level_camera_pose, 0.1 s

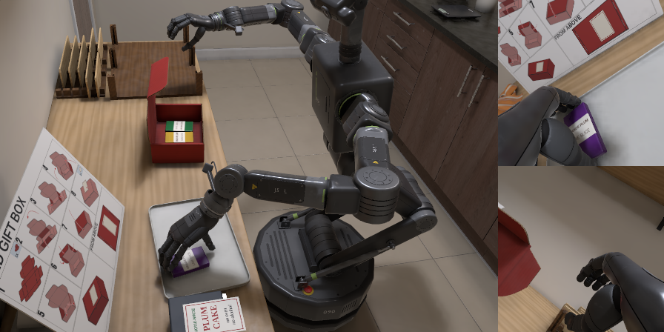R -194 636 1424, -65 64 -40, -55 -77 -34, 50, tips 15 14 124, 21 79 125, 4 80 126, -13 80 121, -28 82 109. L -85 828 672, 4 100 -8, 91 0 42, 96, tips 15 12 123, 21 -104 125, 4 -106 126, -13 -107 122, -27 -101 104. Base. Camera 853, 5 63 77, 100 -7 0
R452659606435564460445423466050t500500500i500500500m500500500r500500500l500500500 L479707418504600492591500542096t500500500i500500500m500500500r500500500l500500500 B500500500

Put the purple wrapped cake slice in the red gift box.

Rm500500499 L479708418t500499501i500499499l499497498
